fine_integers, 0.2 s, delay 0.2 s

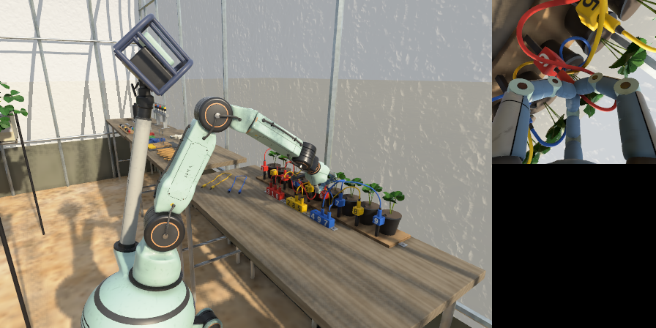R 630 -33 125, 72 25 -64, 60 23 77, 0, tips 0 -5 130, 9 3 134, -9 3 134. Base. Camera -232 -827 561, 50 81 -30, 85 -52 -1
63019,-3341,12543,14115,20259,9297,8,0,-549,13047,863,344,13418,-875,329,13442,0,0,0

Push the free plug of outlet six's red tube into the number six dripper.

63130,-3300,11189,14147,20285,9284,1817,0,950,11762,-1841,-1033,10605,1823,-1035,10620,-1,-17,0
